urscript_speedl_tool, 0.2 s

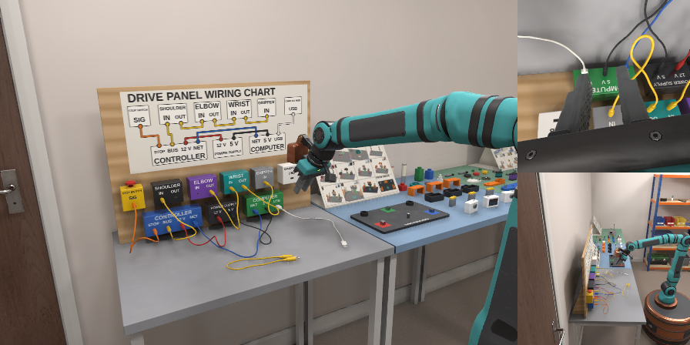R 127 335 1102, -34 83 43, -78 0 -62, 26. Camera 517, -1 24 97, 100 4 0

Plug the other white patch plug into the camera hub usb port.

speedl(in_tool([0.067, -0.020, -0.004, -0.66, 0.05, -0.99]), a=5)
rq_move(195)
